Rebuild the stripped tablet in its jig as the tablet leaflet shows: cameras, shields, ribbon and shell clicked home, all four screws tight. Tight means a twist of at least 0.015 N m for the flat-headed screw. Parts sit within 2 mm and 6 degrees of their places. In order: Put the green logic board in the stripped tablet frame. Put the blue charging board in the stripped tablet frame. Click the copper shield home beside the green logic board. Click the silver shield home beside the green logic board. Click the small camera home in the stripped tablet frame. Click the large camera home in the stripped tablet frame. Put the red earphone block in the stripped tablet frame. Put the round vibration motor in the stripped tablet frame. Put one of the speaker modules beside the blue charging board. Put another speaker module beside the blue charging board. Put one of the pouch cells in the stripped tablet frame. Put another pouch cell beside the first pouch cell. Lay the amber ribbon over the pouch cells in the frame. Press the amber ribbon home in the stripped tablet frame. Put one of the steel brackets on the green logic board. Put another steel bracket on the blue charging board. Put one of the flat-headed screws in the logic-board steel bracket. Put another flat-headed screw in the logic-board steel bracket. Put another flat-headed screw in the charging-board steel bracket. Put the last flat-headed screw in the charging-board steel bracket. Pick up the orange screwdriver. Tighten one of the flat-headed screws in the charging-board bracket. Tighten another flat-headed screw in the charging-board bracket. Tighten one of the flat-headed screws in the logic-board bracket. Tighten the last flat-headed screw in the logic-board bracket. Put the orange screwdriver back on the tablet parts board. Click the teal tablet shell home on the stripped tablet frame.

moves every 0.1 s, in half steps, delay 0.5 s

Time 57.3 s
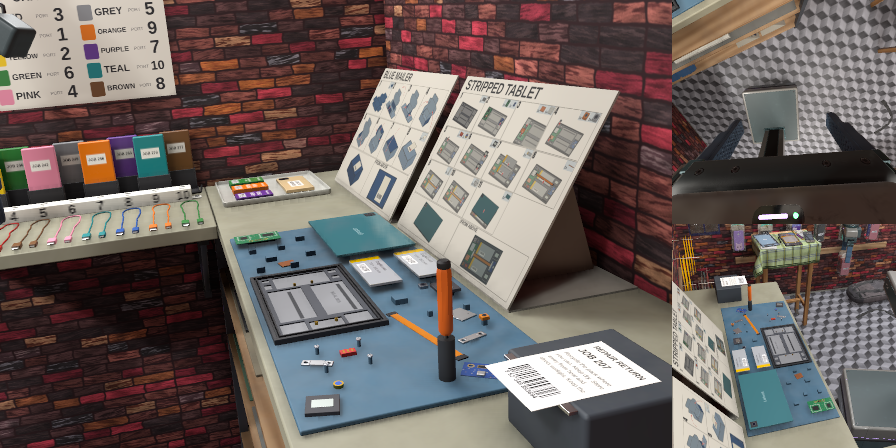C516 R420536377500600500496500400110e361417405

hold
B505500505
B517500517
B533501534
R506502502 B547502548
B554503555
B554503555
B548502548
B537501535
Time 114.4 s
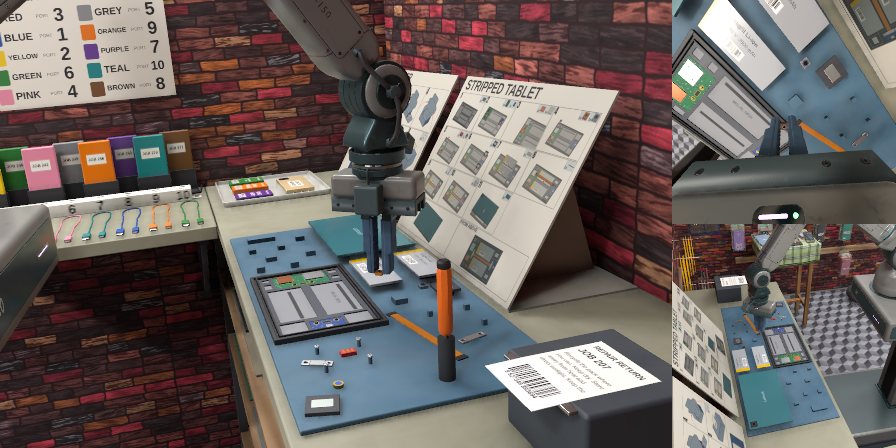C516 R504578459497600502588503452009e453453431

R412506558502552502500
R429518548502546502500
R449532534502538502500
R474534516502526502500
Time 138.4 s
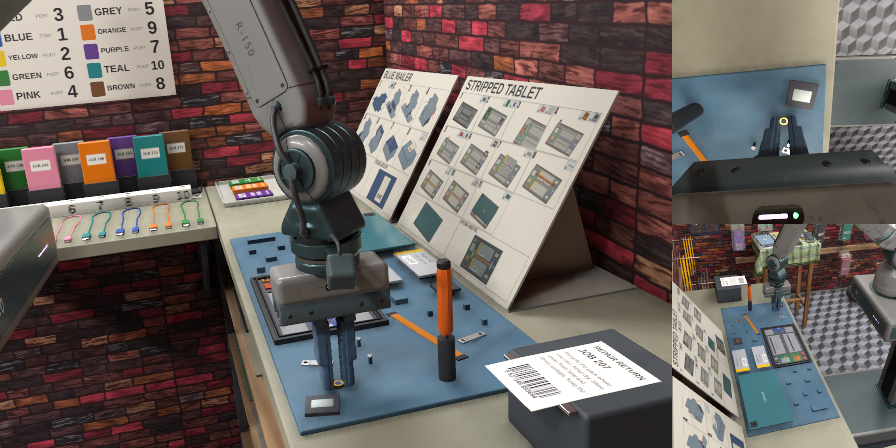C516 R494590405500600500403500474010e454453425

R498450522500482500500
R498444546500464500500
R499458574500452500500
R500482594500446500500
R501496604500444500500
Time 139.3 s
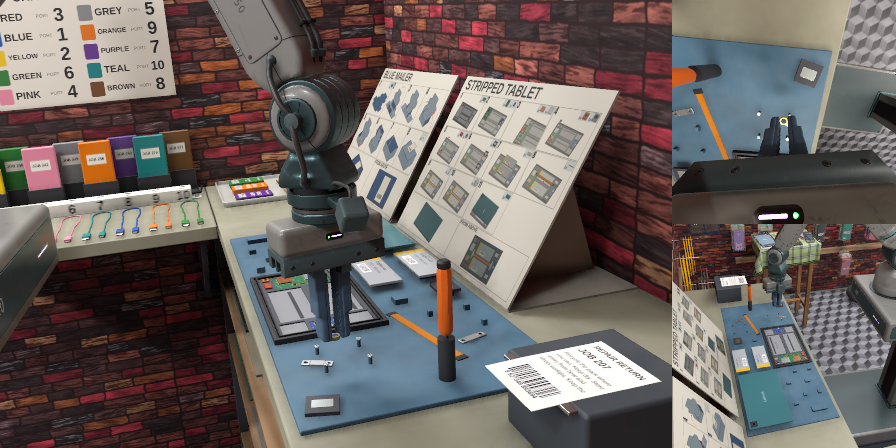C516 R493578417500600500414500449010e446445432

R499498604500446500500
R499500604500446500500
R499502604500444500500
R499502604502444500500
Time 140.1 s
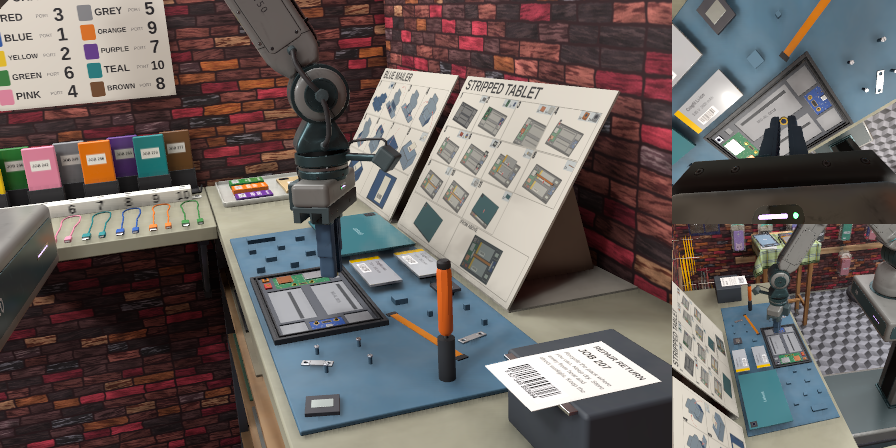C516 R493578462500600500478500402010e442448451

R499524508502484500500
R500514500502492500500
hold
R500500500500500498500
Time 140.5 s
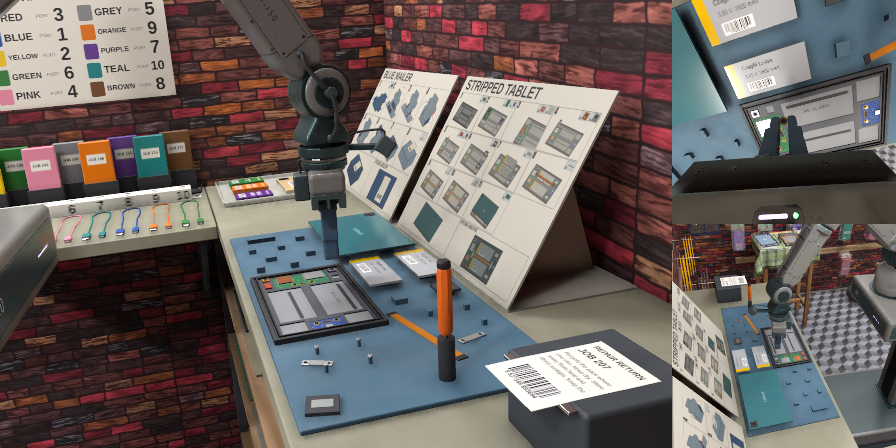C516 R493581481499600500515500401010e444453458

hold
hold
R500508500
R500516500
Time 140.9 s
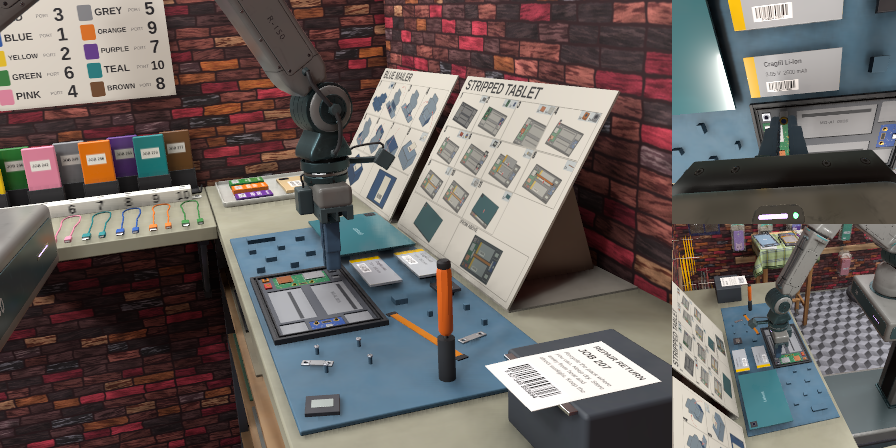C516 R493585483499600500525500403010e445456458

R500516500
R500510500
R500506500
hold
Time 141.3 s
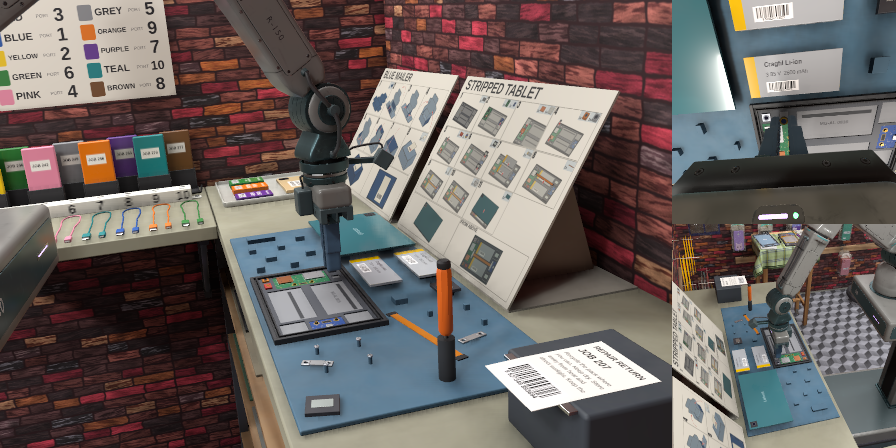C516 R493585483500600500525500403010e445456458

hold
R500500500500500500505
hold
hold
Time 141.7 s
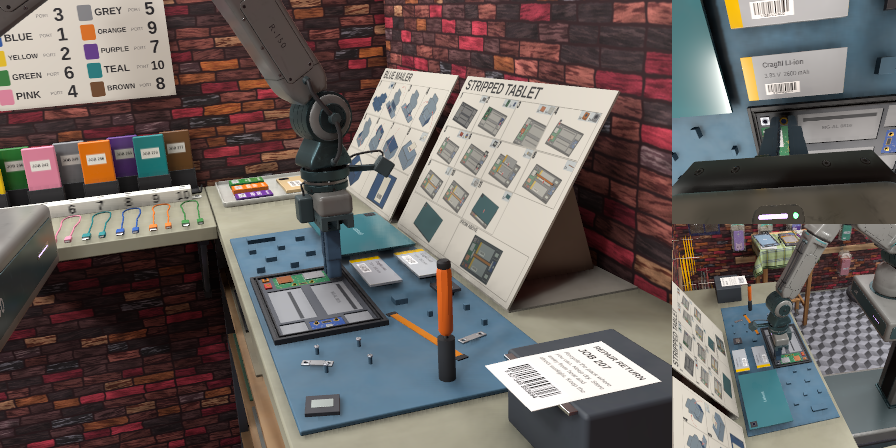C516 R493588483500600500525500403010e446457459

hold
hold
hold
R500486500
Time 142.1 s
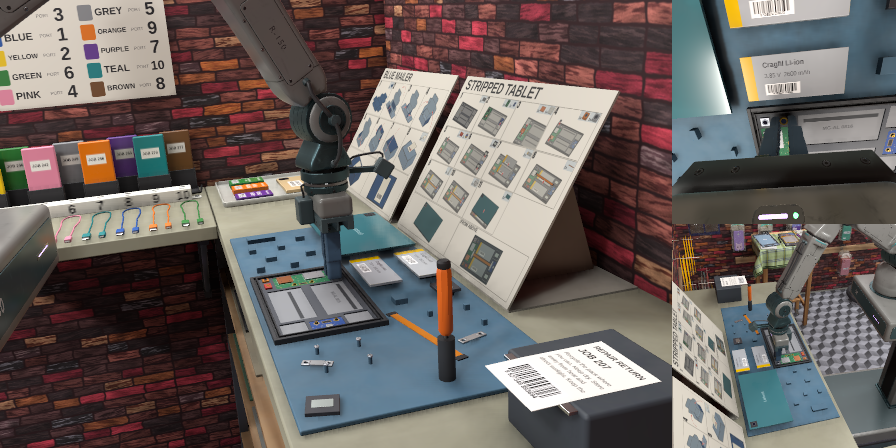C516 R493589483500600500525500403015e447458459

R502472498
R521458488
R543454474
R566466462
R578484455500500500527
R585498451
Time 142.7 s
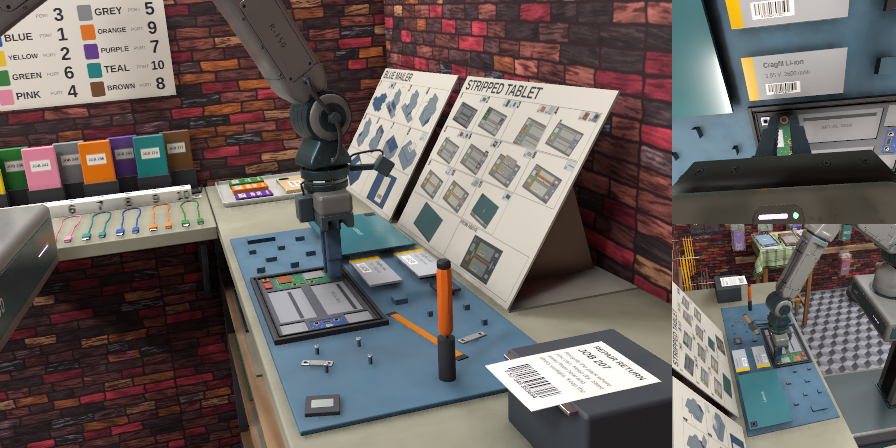C516 R493586483500600500525500403015e445456458

R585500451
R583500451500498500500
R581502453
R572510460
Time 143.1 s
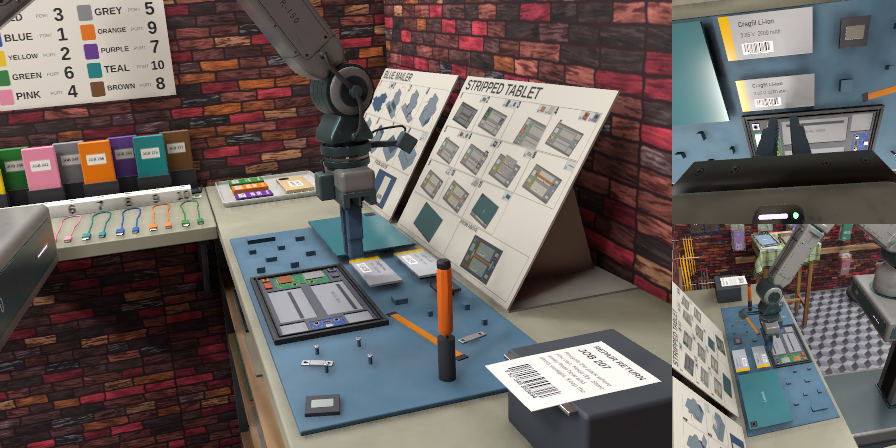C516 R503579477500600500525500403015e447454454

R557516469
R532520483
R511518493
R500512500
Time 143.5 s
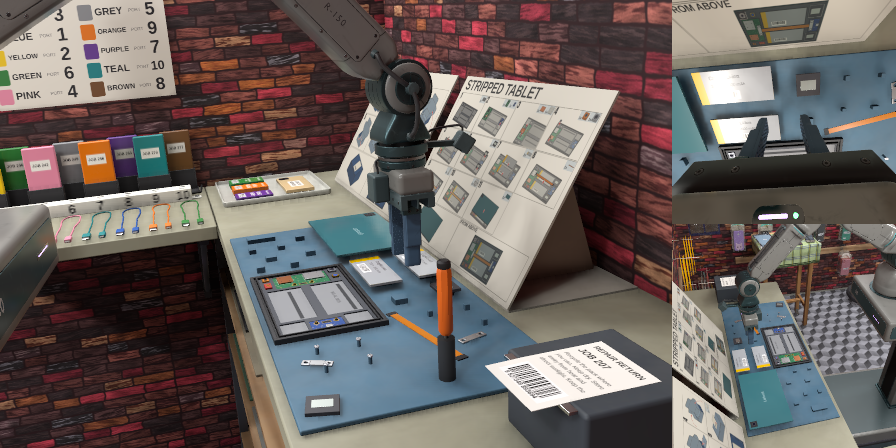C516 R523579465500600500526500404042e457464445

R500504500
hold
hold
R500510500
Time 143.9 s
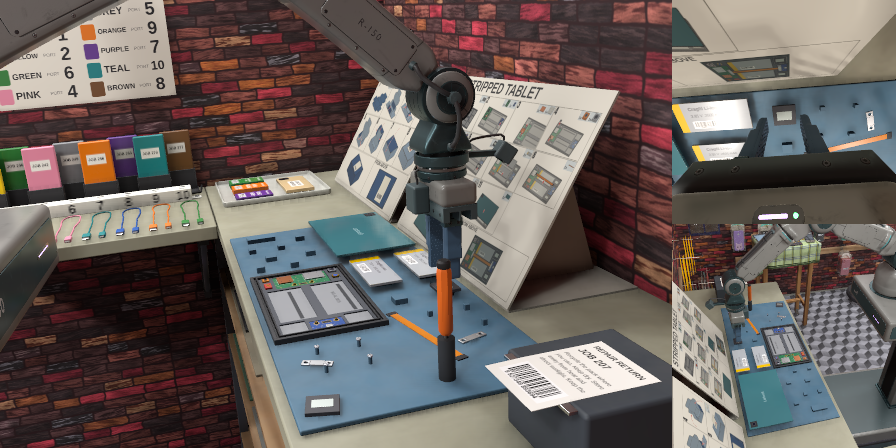C516 R531583461499600500526500404042e462471443

R500520500500502500500
R500520500
R500512500
R500506500
R500504500
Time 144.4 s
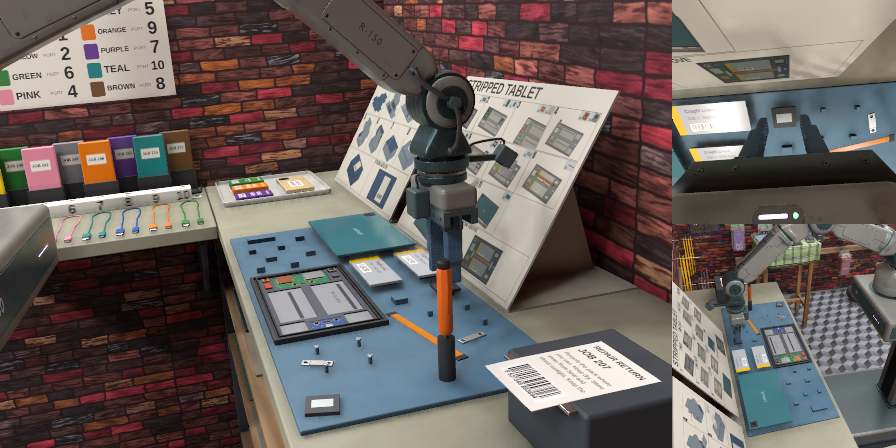C516 R531584461500600500526500404042e462472443

hold
R498500500500500500493
hold
R500500500
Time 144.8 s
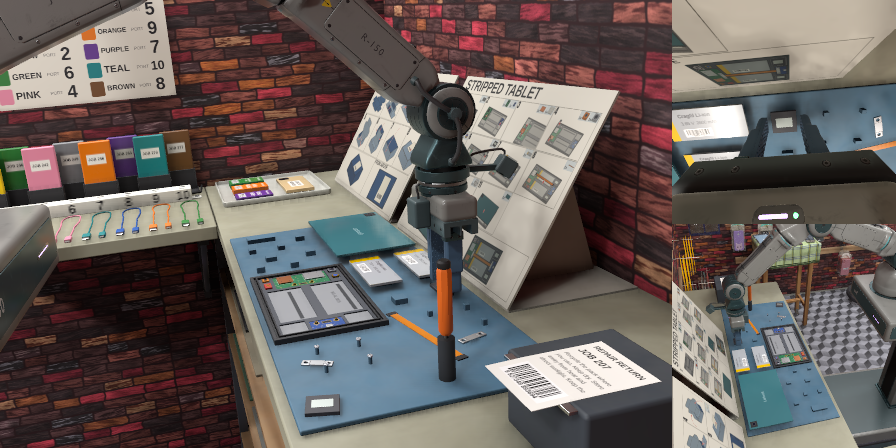C516 R531587461500600500525500403042e463474443

hold
R500500500500500500496
hold
hold
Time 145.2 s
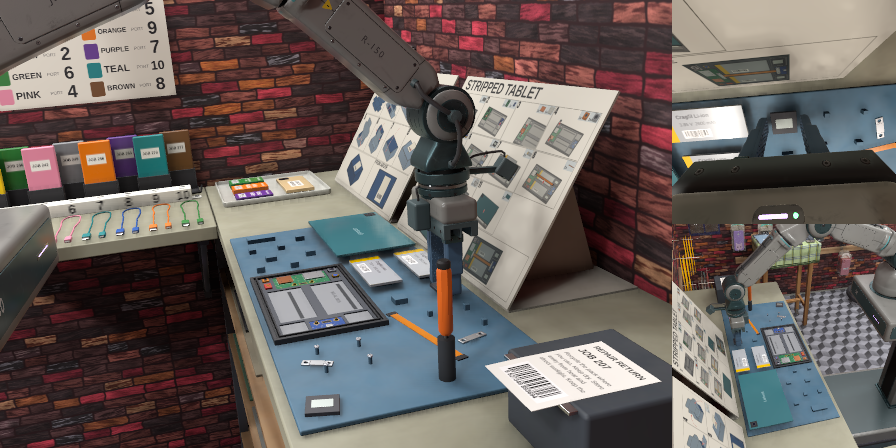C516 R530588461500600500525500403035e463474443

hold
R500488498500500500497
R494476495
R469470483498500500500
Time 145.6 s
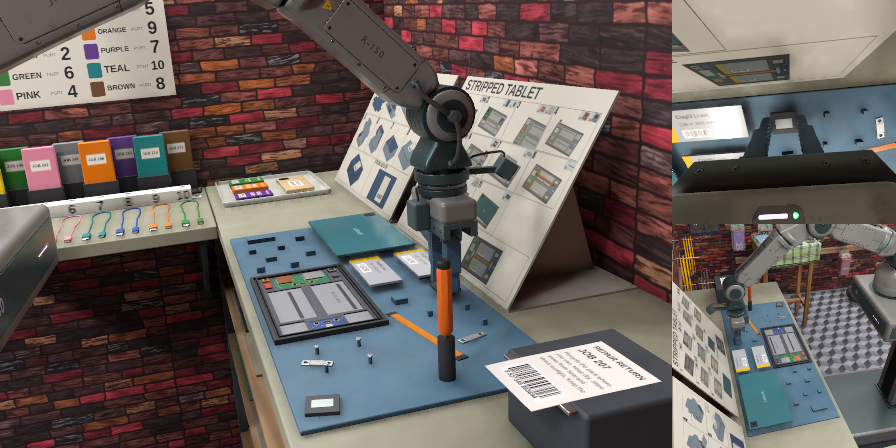C516 R531588461500600500525500403033e463474443

R444474471496500500500
R429484463494500497500
R423494459494500497500
R420500457494500499500
R422502457
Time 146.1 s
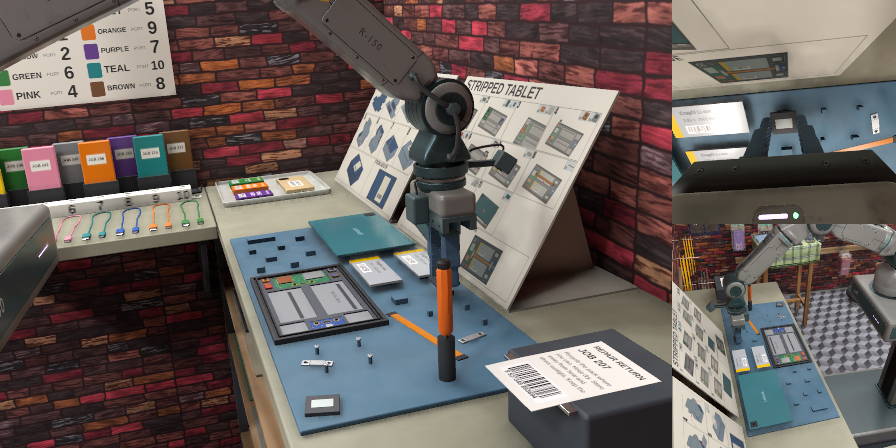C516 R528584460500600500525500403033e461470443

R433506464496500500500
R446510471
R467516485
R489516493498498502500
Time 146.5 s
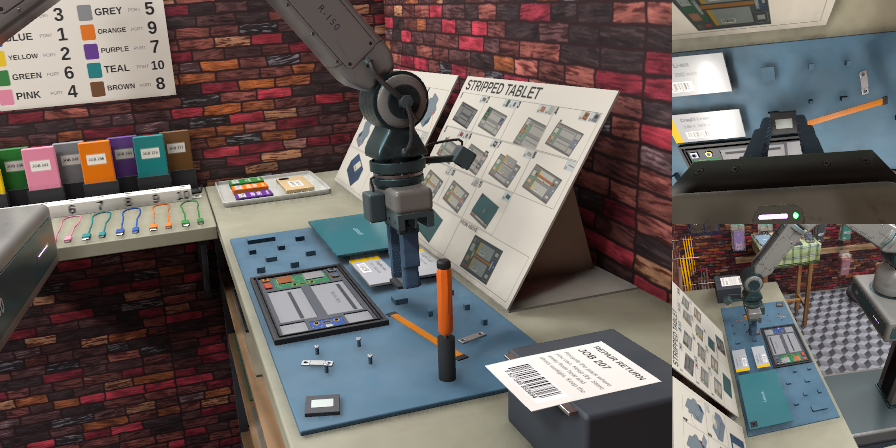C516 R512582451502600496525495403033e453457441

R498512498
R500504500498500500500
hold
hold
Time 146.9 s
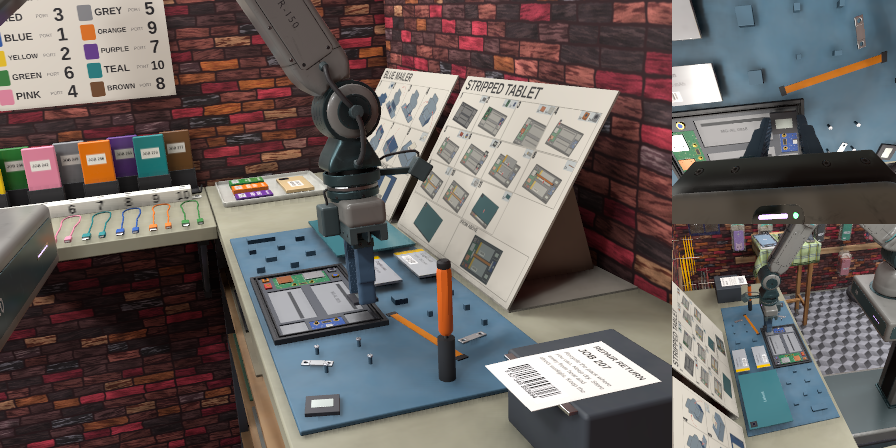C516 R501583446502600494525494403033e450452441

R502506500
R500514500
R500514500
R500510502
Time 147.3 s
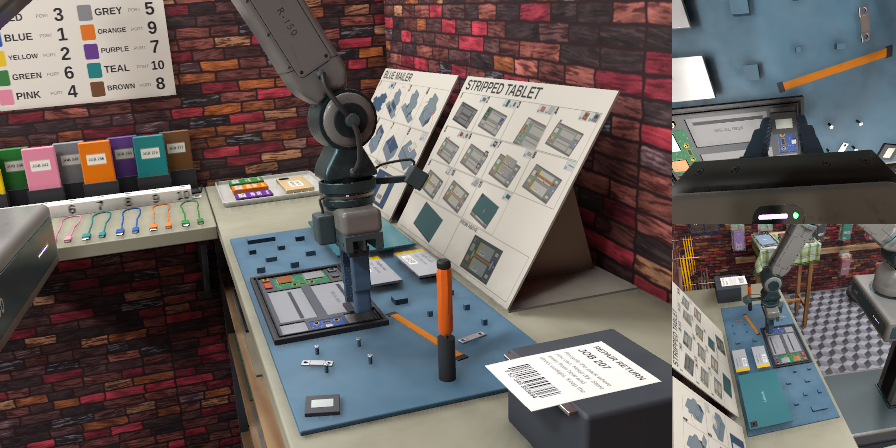C516 R501585445502600493526492404033e451453441

hold
R500502500
hold
R500500498502500500505
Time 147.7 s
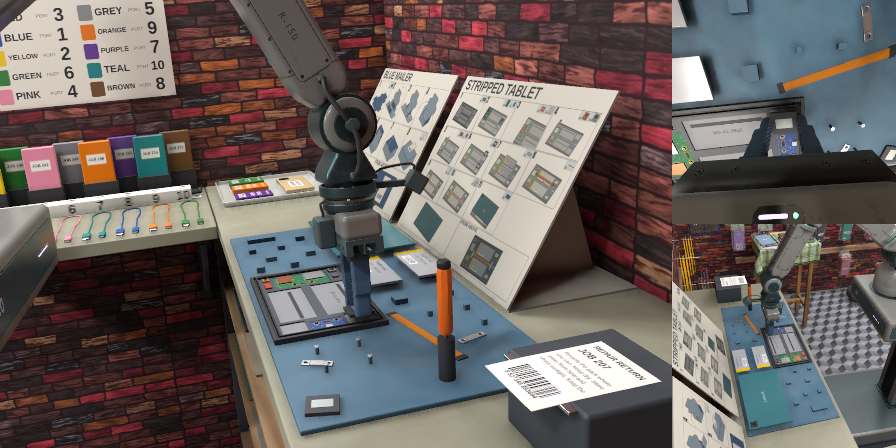C516 R501588445502600493526492404033e452454442

R498500500
hold
hold
hold
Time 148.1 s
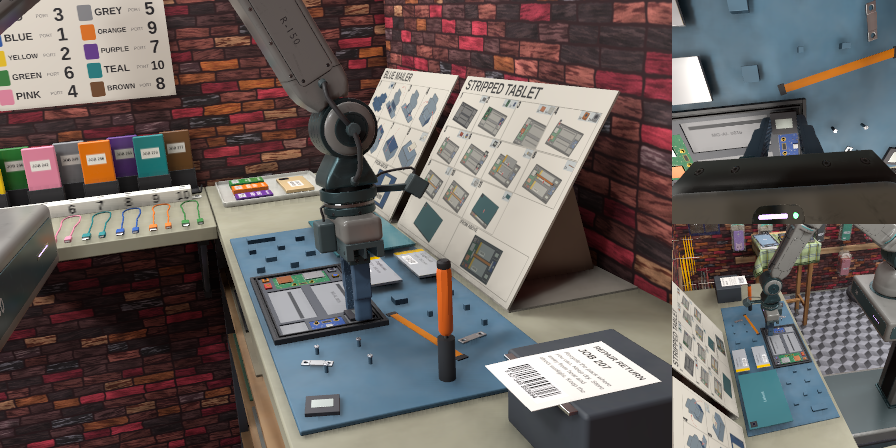C516 R501588445502600493526492404033e452455442

hold
R502486500500502500500
R500470496500510500500
R494460473500534500500
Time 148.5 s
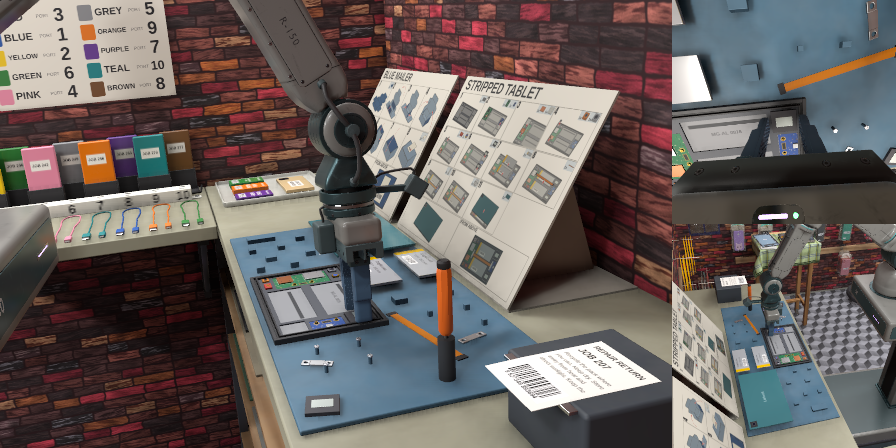C516 R501588445502600493526493404038e452455441

R487460449502562500504
R482472428504578500500
R482488416504582500500
R480498410502584500500
R482500410502584498500
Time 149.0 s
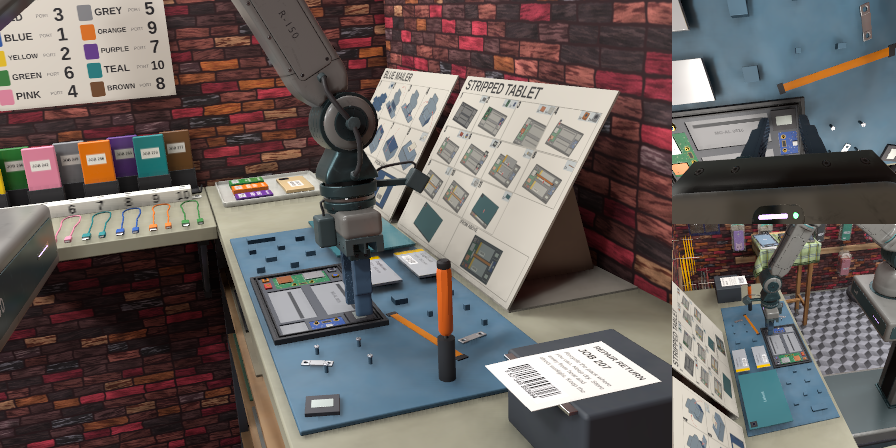C516 R501584444501600493520493402038e449451440

R480500410502584498500
R480500410502584498500
R480502412502584498500
R479504416502582498500
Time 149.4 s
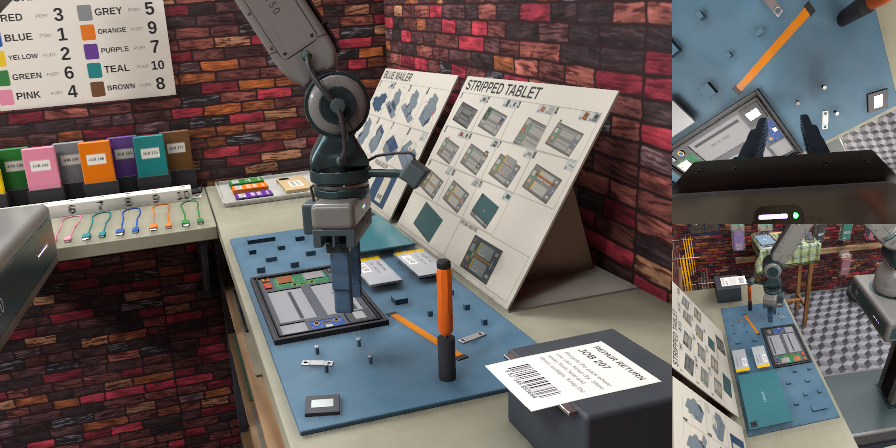C516 R497579429498600496465496407042e448447434

R483512426500572498500
R489520445500558498500
R495522471500540498500
R497520488500524498500
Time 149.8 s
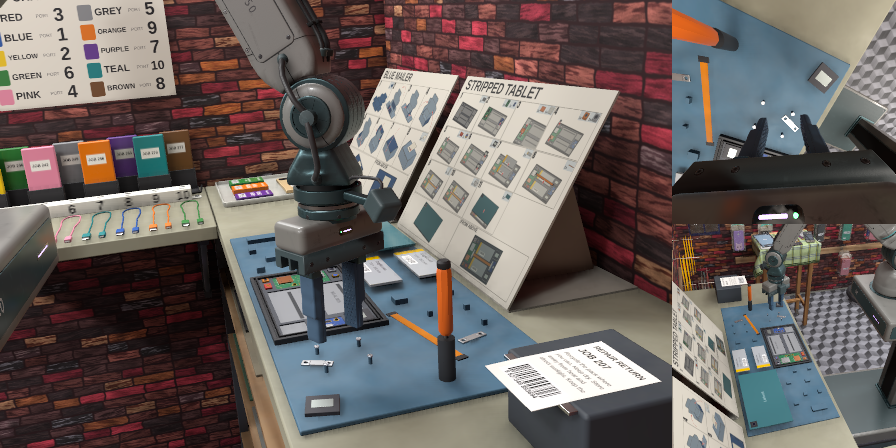C516 R493579410498600499417498445042e448446427

R498512498500512500500
hold
hold
hold
